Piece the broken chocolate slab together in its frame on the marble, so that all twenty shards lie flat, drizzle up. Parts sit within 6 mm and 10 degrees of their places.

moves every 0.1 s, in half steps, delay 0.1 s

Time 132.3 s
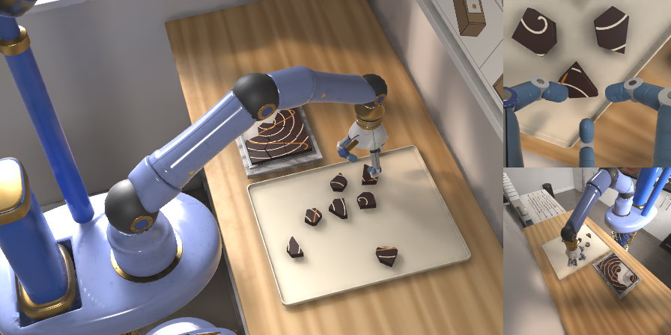C550 R539883567499600501476499597045t500469632i526515633m473515633e477783530

hold
hold
hold
R498514499501498498500
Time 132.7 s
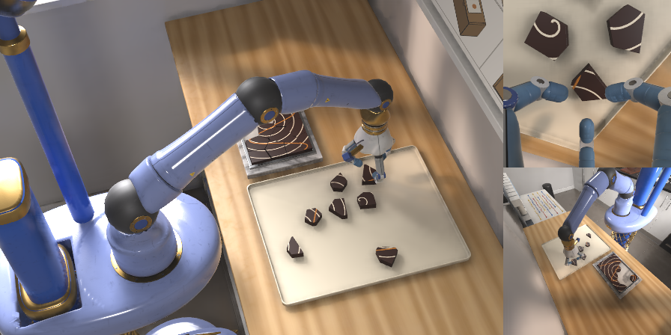C550 R541884565499600500479500598045t500469632i526515633m473515633e478784529

R499528497503498499500
R499530497
R498526499
R499518502
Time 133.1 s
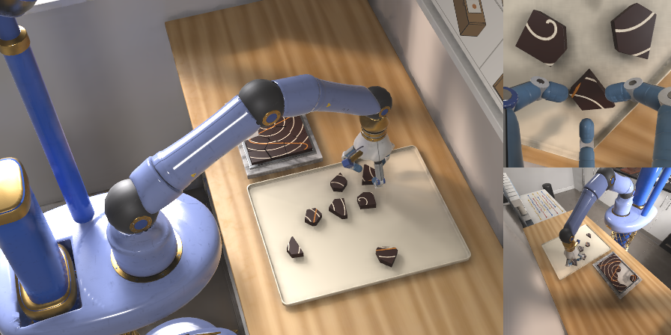C550 R541889565500600501479499598045t500469632i526515633m473515632e479786529

R500510500
R501506498
hold
hold
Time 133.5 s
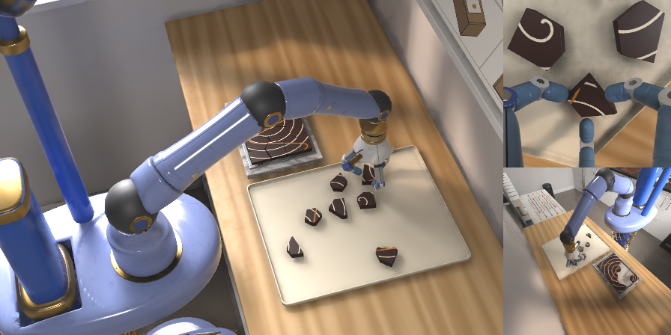C550 R541891565500600501479499598045t500469632i526515633m473515632e480787529

hold
Rt500504500i495498500m504498500
Rt500509500
Ri495498500m504498500
Rt500504500i496497500m504498500
Rt500499499i498498499m502499499
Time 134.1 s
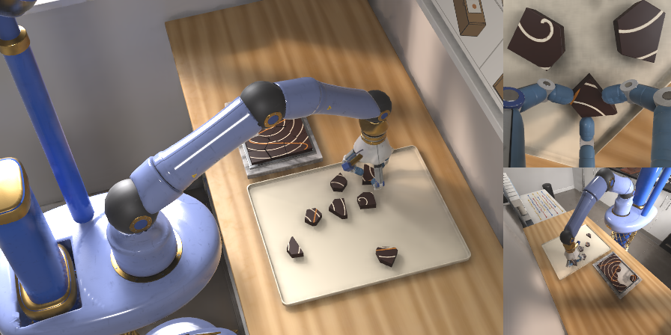C550 R541891565500600501479499598036t500475633i522514633m476514633e480787529

Rt500501498i495497497m505497497
R500496500t500502498
R500488500
R500478500t500504498i495498497m505497497
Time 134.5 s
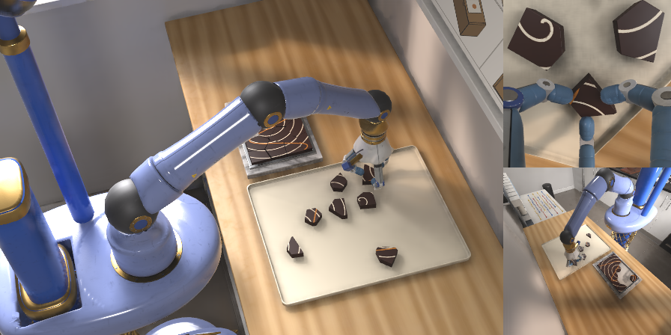C550 R541891565500600501479499598036t500474632i522512633m477513632e480787529

R498466499i494497497m506497497
R490462503500498500500t500505497m507496496
R479466512500496500500i493496496m508496496
R455472527500492500500t500506497i492496496m509495496
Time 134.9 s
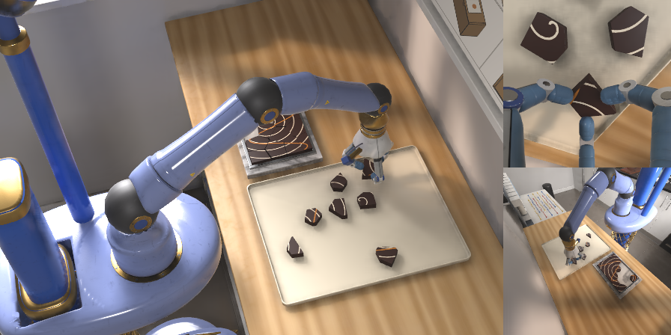C550 R540885565500600501478499598035t500474632i522512632m477513632e478783529

R424478542500488500500i492495495m509495495
R404484551500484500500
R399490554500484500500
R399494554499484502500
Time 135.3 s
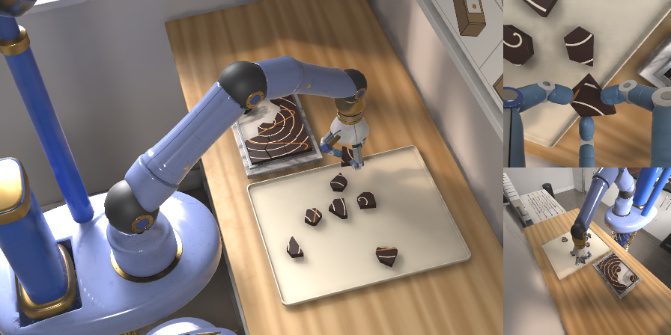C550 R525880573501600501470499595035t500475632i521513632m477513632e469773531

R399496554499484502500e451470532
R399498554499484502500
R399500554499484502500
R399500552499484502500
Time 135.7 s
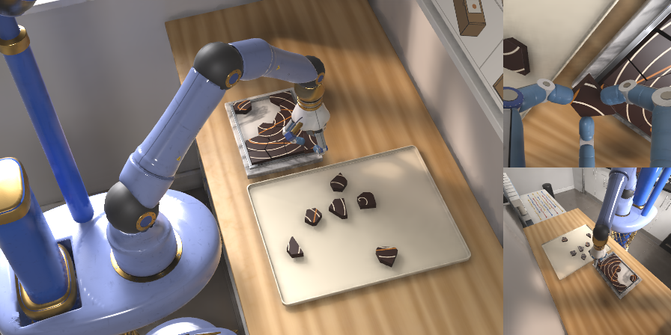C550 R502879585501600501458499591035t500475632i521512632m477513632e458765537

R399502554499484502500
R399502554500482500500
R401502553500482500500
R417502545499486502500
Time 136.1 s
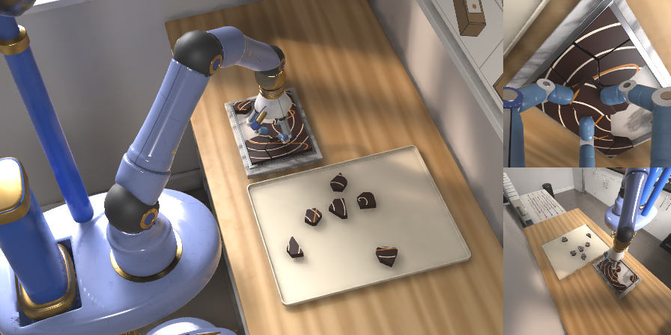C550 R479880596500600501447500585035t500475632i521512632m477513632e449763543

R443504531499492502500
R469504517499496502500
hold
hold
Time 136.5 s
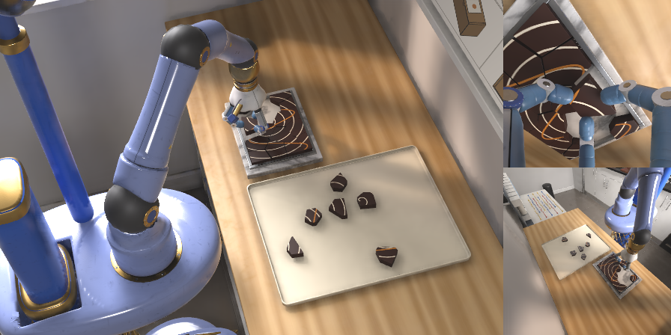C550 R466880603500600500441500581035t500475632i521512632m477513632e443763547

R501500498502500501500
R500500500
hold
R500504500
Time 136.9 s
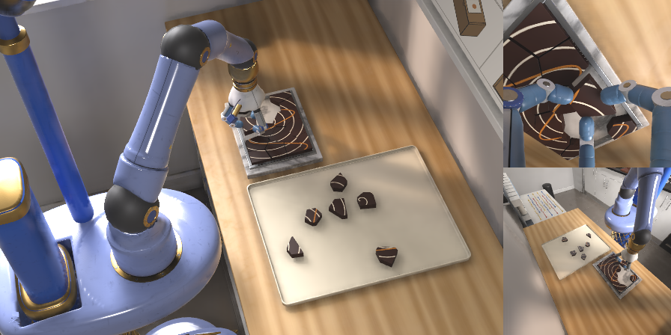C550 R465881603499600501441499580035t500475632i521512632m477513632e443763547

R500512500504498499500
R498518499504496499500
R498520499i492495496m509494495
R500520500
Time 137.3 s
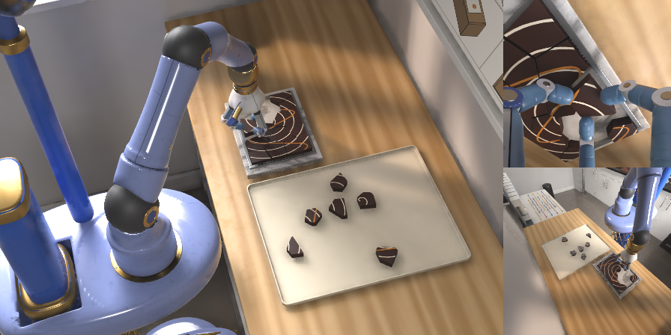C550 R465883603500600503439498579035t500474632i521512632m477513632e444763547

R500518500
R501512498
R499506497
R499502496
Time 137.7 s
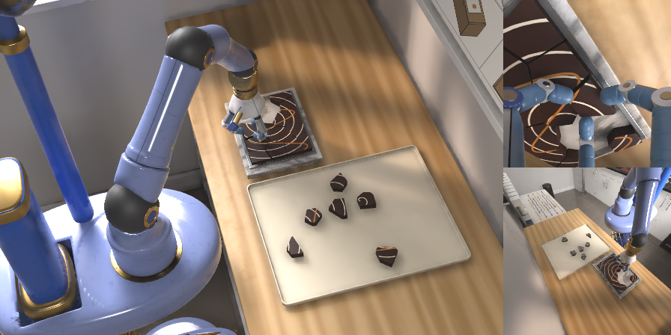C550 R465887603499600503439498579035t500474632i521512632m476513632e445765549

R499500496
R499498496
hold
hold
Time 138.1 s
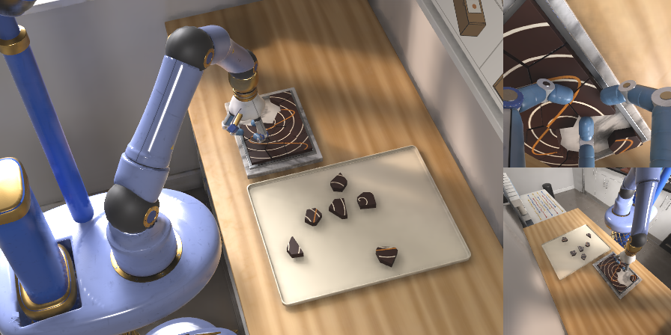C550 R465887602500600503439497579035t500474632i521512632m476513632e445765548

hold
Rt500503498i496497498m505497497
Rt500501500i499500500m501500500
Rt500499500i501501500m499501500
Rt500498500i502501500m498501500
Rt500497500i503501500m497501500
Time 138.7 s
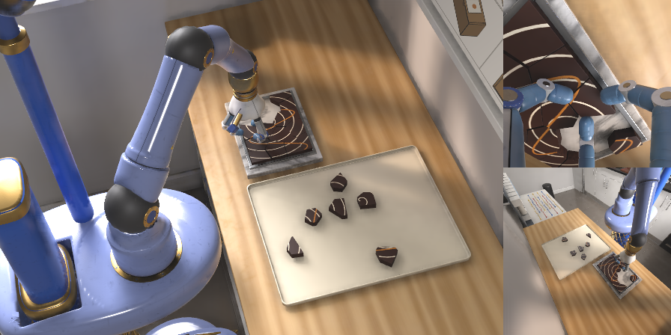C550 R465887602500600503439497579036t500474633i521513633m476513633e445765548

Rt500496500i504502500m498502500
hold
hold
hold
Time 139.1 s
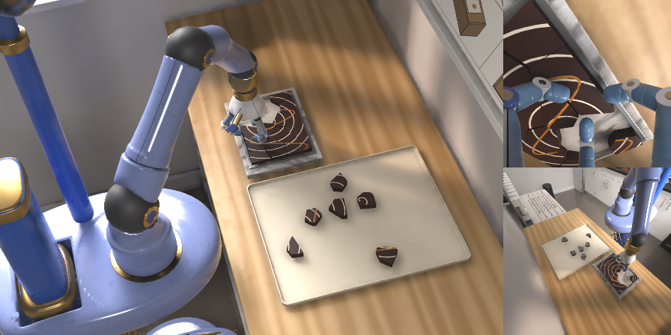C550 R465887602500600503439497579043t500470633i525514633m474515633e445765548

hold
R500494500
R500482500
R506476494500502500500
R519476483500508500500
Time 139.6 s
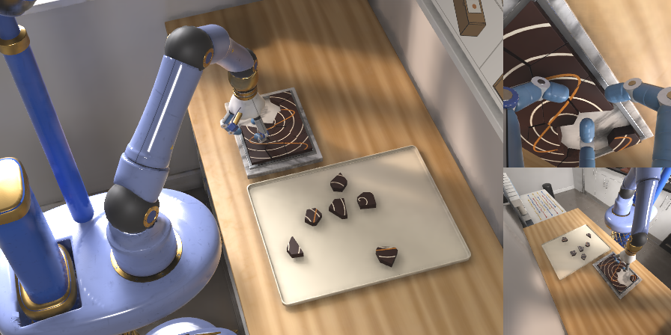C550 R465885602500600503439498579044t500470632i526515633m474515633e445764548

R544478464500516500500
R573484441499526502500
R589490425499532502500
R593496420497532501500
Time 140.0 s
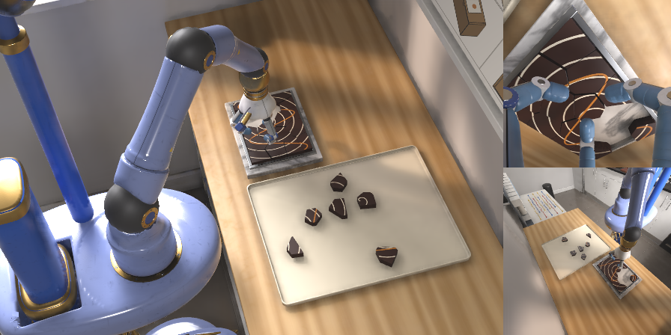C550 R475881595500600503449497586044t500470632i526515633m474515633e448761542

R594498423498532499500
R594498423498534499500
R594500423498534499500
R594500423498534499500e534514476
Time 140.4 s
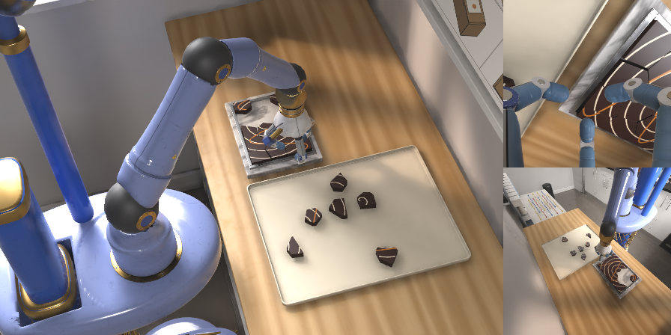C550 R496880578500600502473498596044t500470632i526515633m474515633e456761534

R594500423498534499500e536516476
R594502423498532499500e538522475
R595506421499532497500
R594510423499534497500
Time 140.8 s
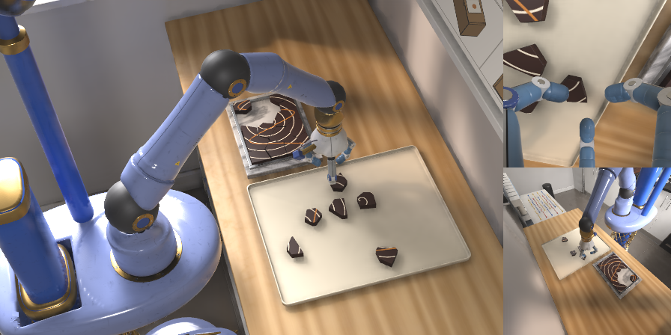C550 R517881561500600501498499600044t500470632i526515633m474515633e465765528

R580510434501528498500
R554510455501518498500
R527508476499510497500
R510504491
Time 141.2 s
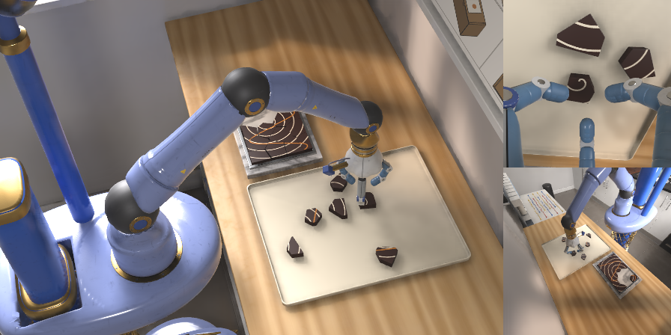C550 R535883547500600501518499598044t500470633i526515633m474515633e473772523

hold
R500498500500500500500
hold
hold
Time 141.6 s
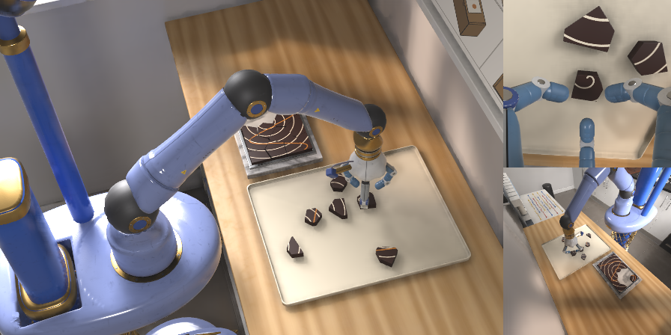C550 R536883546501600500520500598044t500470633i526515633m474515633e474773523

R500516500
R502530501
R502532501
R500526500502502501500
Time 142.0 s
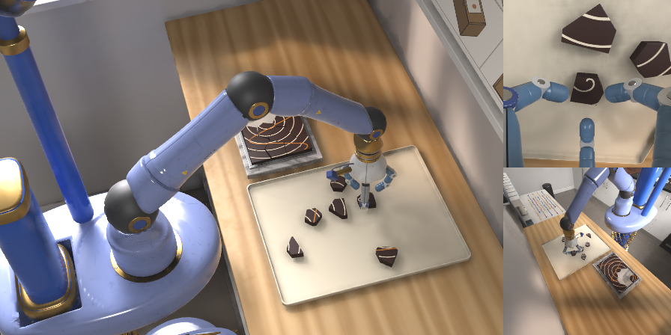C550 R536887546501600500520500598044t500470633i526515633m474515633e475775523

R498518499
R500512500500500500500
R500506500
hold
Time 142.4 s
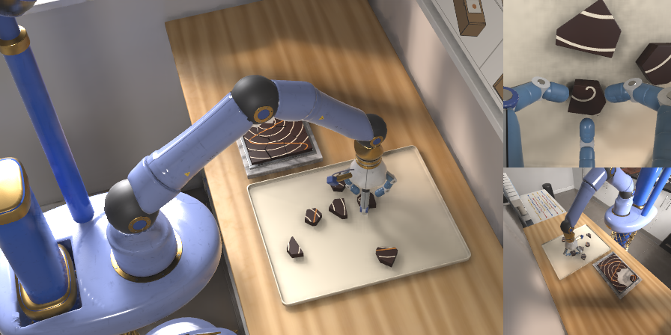C550 R536891546500600501521499598044t500470633i526515633m474515633e477777524

hold
Rt500503500i496497500m504498500
Rt500509500
Rt500506500i496498500m504498500
Rt500504500i495498500m504497500
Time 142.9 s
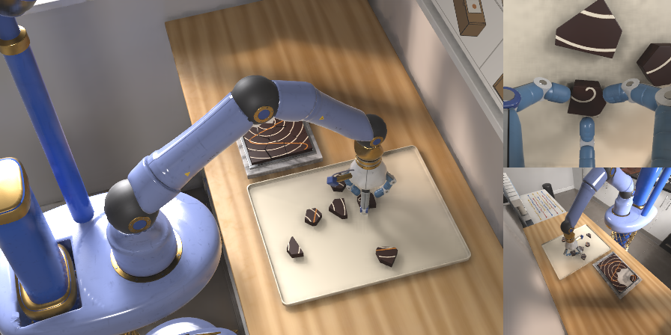C550 R536891546500600501521499598038t500473633i523513633m476514633e477777524

Rt500498500i499500500m504497500
Rt500501498i496498498m503498498
Rt500504497i493496496m507497496
Rt500503498i495497497m505498497
R498496499t500504498i494496497m506498497
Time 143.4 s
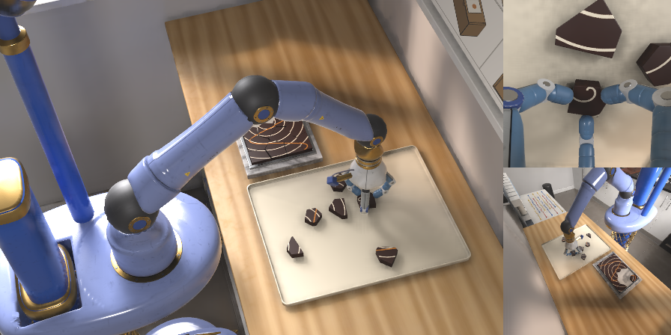C550 R536891546500600501521499598034t500475632i522513633m478512633e477777524

R500490500i493496496m506497496
R500478500
R500466500
R493462508500496500500
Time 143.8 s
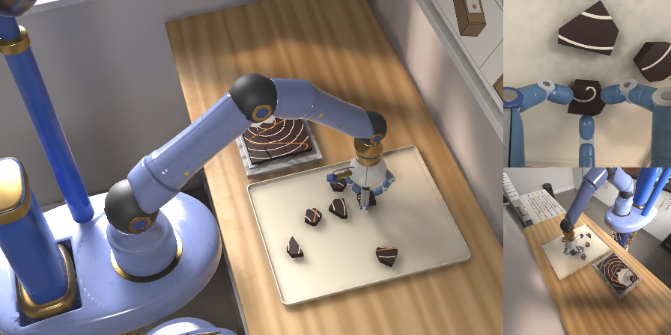C550 R536888546500600501521499598034t500475632i522513633m478512632e476776523

R482466521500490500500
R463472545499480502500
R441478573499466502500
R426486593500458500500
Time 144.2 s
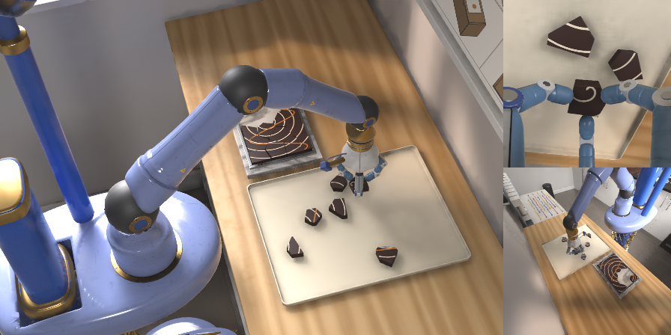C550 R530881553500600501509499600034t500475632i522513633m478512632e472771524

R420490597500456500500
R420494597499454502500
R420498597499454502500
R420500597502454501500e468500544
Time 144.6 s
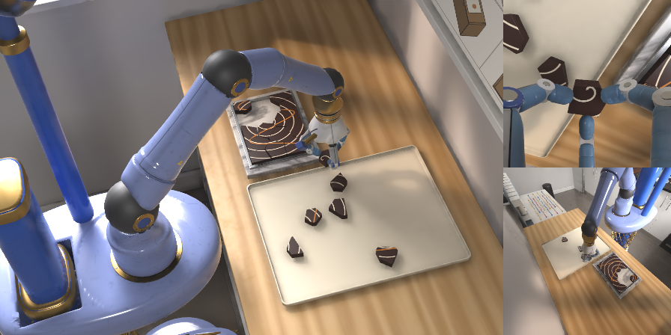C550 R512879574500600500475500597034t500475632i522513633m478512632e464767532

R422500596502456501500e470502545
R422500596500456500500
R422502596500456500500
R420502597502454501500m505497498
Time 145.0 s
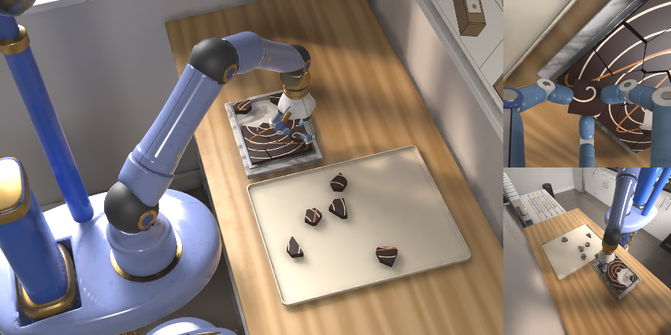C550 R494880596500600500443500582034t500475632i522513633m478512632e457767541

R420502597502454501500
R432504580502462501500
R456504555502476501500
R478502528500488500500
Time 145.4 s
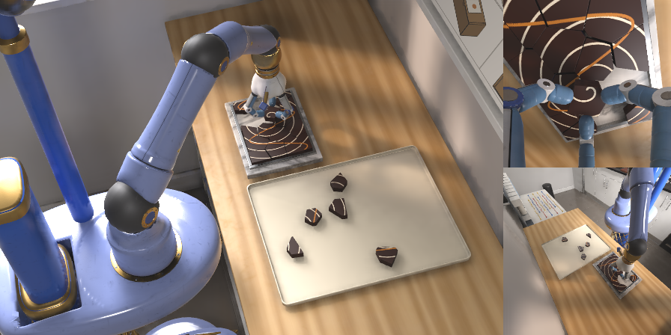C550 R478880614499600501421499561034t500475632i522513633m478512633e452772551

R490502509500494500500
hold
hold
hold
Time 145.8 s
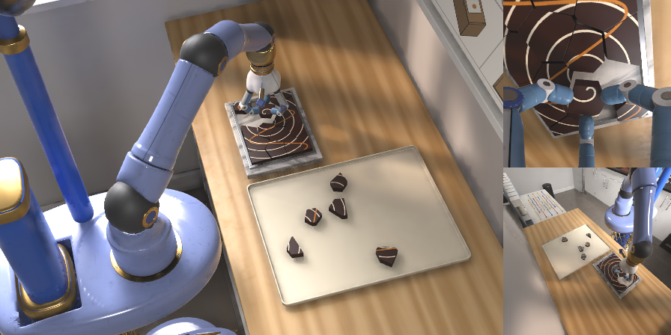C550 R476881617499600500418499558034t500475632i522513633m478512633e451774553

hold
R500506500502500501500
R502514501503498503500
R503520499
R501520498500498500500
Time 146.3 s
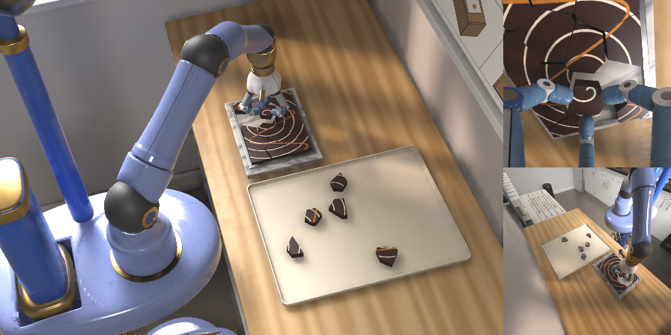C550 R476882617498600502418497557034t500475632i522513633m478512633e452775553

R498518499
R498516499
R501512498
R503506497
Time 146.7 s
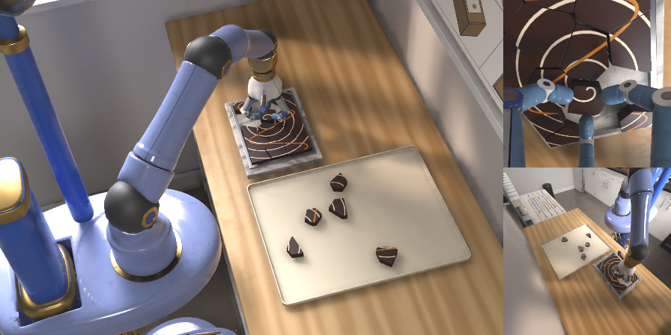C550 R476886617498600502418497557034t500475632i522513633m478512633e453777554

R504500495
R504498495
hold
hold
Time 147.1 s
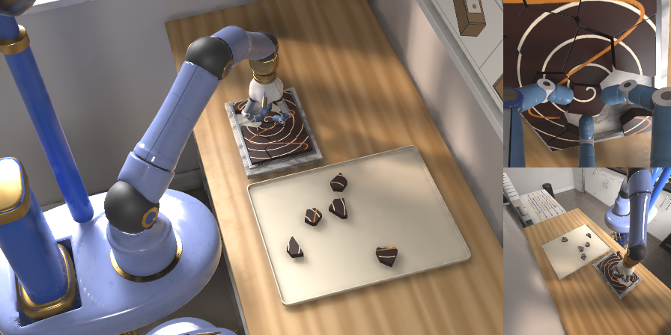C550 R477887616498600502418497557034t500475632i522513633m478512633e453777553

R500500500t500503498i495496497m504498498
Rt500501499i498499499m501499499
R500498500t500499500i501500500m499500500
Rt500498500i501501500m499501500
Rt500498500i502501500m498502500
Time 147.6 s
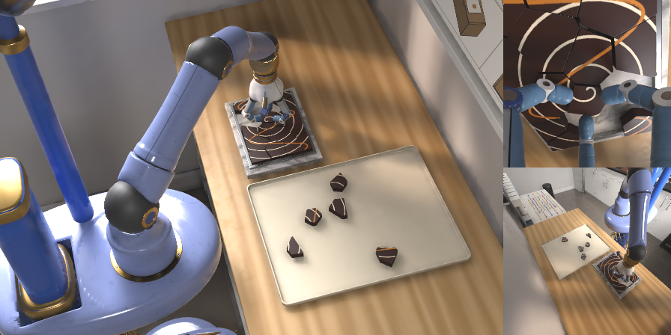C550 R477887616498600502418497557035t500474632i522513633m478511633e453777553

Rt500496500i504502500m496503500
hold
hold
Rm499501500
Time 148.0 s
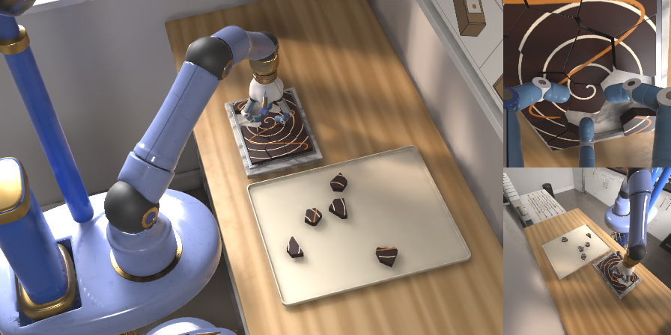C550 R477887616498600502418497557044t500470632i526515633m474514633e453777553

hold
R500498500
R500488500
R501478496500502500500
R508476484500508500500
R518478466500518500500
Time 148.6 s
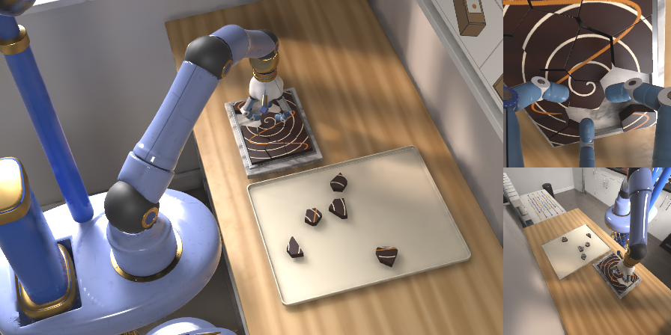C550 R477885616498600502418497557044t500470632i526515633m474515633e453775552

R539482435499536502500
R553488408497550501500
R561492396498556499500
R562496394498558499500
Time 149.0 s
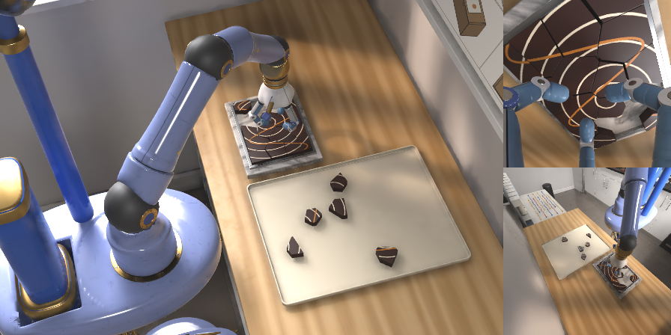C550 R485881602498600502435497576044t500470632i526515633m474515633e454769545

R560498394497558501500
R559500396497558501500e511484463
R561500396497558501500e512488466
R561498396498556499500e516492465
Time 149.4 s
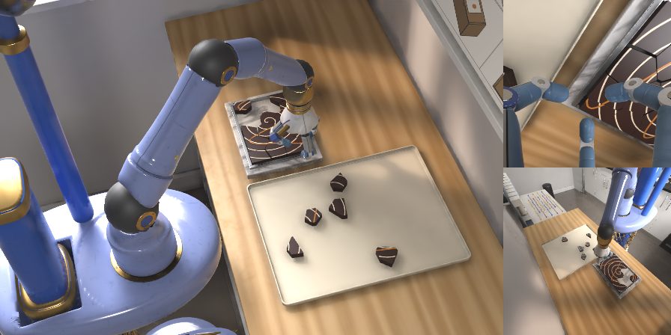C550 R499881579499600502474498597044t500470632i526515633m474515633e457763535

R562500394498556499500e519494464
R559500396498558499500e521498465
R559498396498558499500e522502467
R561498396498556499500e524506468
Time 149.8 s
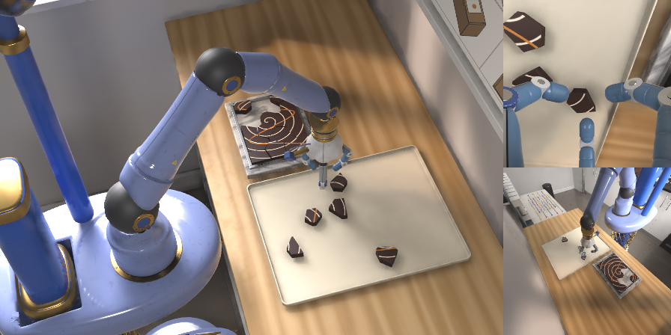C550 R513881557499600501518499598044t500470632i526515633m474515633e462762527

R561500396500556500500e526510469
R559500396500558500500e528514469
R559502396498558499500
R559504396498556499500
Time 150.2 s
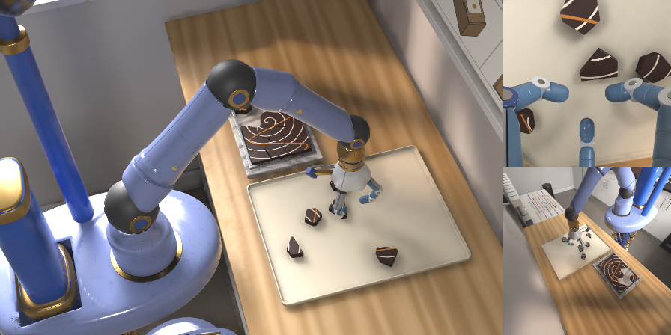C550 R527880534499600501559499581044t500470632i526515633m474515633e468764520

R561508396498558499500
R557510401499554497500
R543510426499540497500
R526508454499524497500
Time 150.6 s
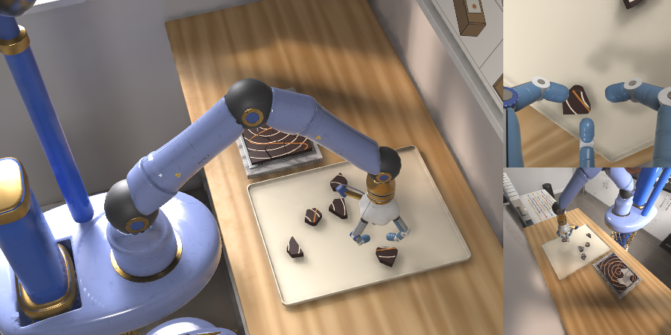C550 R541882511500600501587500549044t500470632i526515633m474515633e476771513

R511506481499512497500
R502502494500504500500
hold
hold
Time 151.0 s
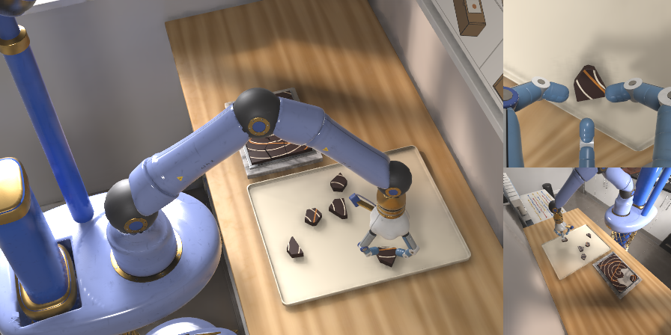C550 R544883505500600500593500538044t500470632i526515633m474515633e478773510

R499516502
R501530503
R501530503
R499526502
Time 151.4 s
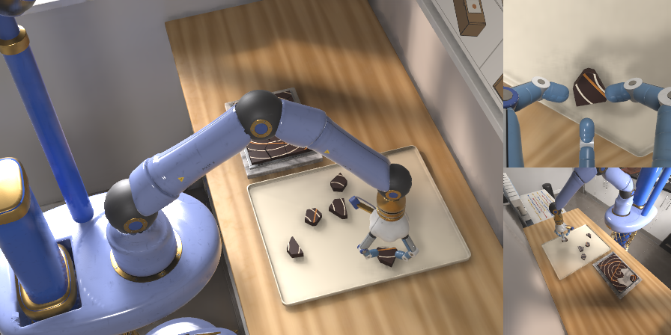C550 R544887505500600500593500538044t500470632i526515633m474515633e479775511

R500520500
R500512500
R500506500
hold
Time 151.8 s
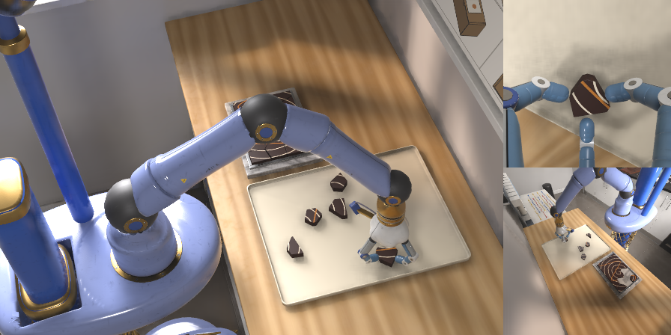C550 R545891506500600500593500538044t500470632i526515633m474515633e481778511

hold
hold
Rt500503500i495497500m505498500
Rt500509500
Rt500506500m505498500
